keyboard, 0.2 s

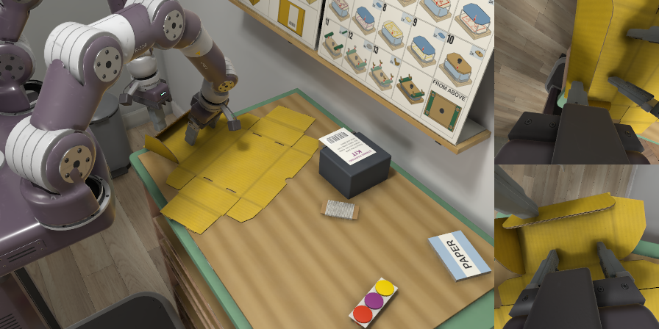R -170 786 1019, -34 91 25, 59 0 81, 76. L -274 760 1020, 7 100 -4, 80 -8 -59, 0. Base. Camera 814, -4 67 74, 100 6 0

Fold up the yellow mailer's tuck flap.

L> a12 r25 w13 i2 e1 z15
